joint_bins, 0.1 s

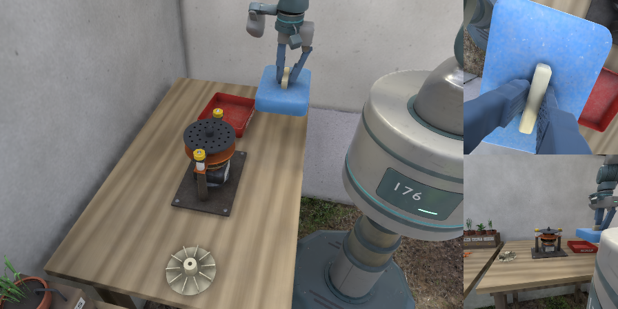R joints 94 24 131 0 25 67, 2 -395 195, 0 1 -100, 32 -95 0, 15. Torso joints 287. Base. Camera 711 -124 620, -61 -38 -69, -52 85 0

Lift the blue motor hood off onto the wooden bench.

128 128 128 128 128 128 0 128 128 128 128
